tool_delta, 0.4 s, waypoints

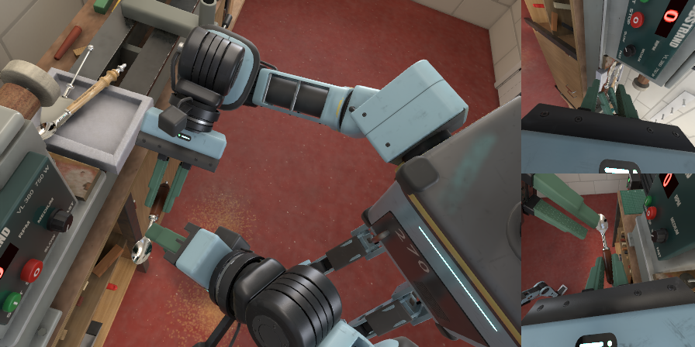R -41 491 203, -25 69 -68, -97 -17 18, 15. L -25 469 136, -64 60 48, -58 -79 22, 30. Camera 798, 19 87 46, 98 -22 0

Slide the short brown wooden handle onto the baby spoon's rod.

R459524488498499505485 L500500478500500500500
